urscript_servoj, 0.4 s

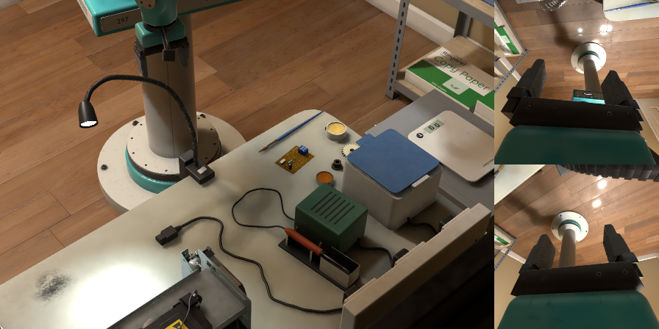R joints -12 32 108 -28 47 32, 599 -201 249, 1 -1 -100, 1 -100 1, 82. L joints -7 22 102 -23 60 20, 584 294 349, 0 0 -100, 0 -100 0, 94. Camera 1968 -632 1363, -64 30 -71, 42 91 0
servoj([-0.2115, 0.5629, 1.8881, -0.4912, 0.8234, 0.5655]) # right
rq_move(33) # right
servoj([-0.1261, 0.3911, 1.7853, -0.4037, 1.0481, 0.3439]) # left
rq_move(0) # left

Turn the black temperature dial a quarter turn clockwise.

servoj([-0.3007, 0.7051, 1.8895, -0.7871, 0.7182, 0.8045]) # right
rq_move(69) # right
